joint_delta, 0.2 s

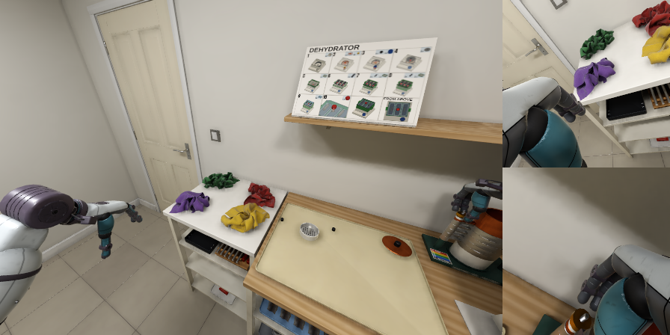R joints 63 52 -26 65 48 -69 10, 823 -663 222, 3 -1 -100, 96 -26 3, 36, tips 18 27 153, 33 83 154, 9 84 154. L joints -9 46 43 131 53 -91 15, 418 551 212, 0 1 -100, -98 -18 0, 119, tips 21 14 152, 30 -130 154, 6 -130 154. Torso joints 555. Base. Camera 135 22 684, 86 22 -47, 25 -97 0

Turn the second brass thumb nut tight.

R490498498529490494527496t504504500i501501500m500500500 L501500499499500500500500 B500500501
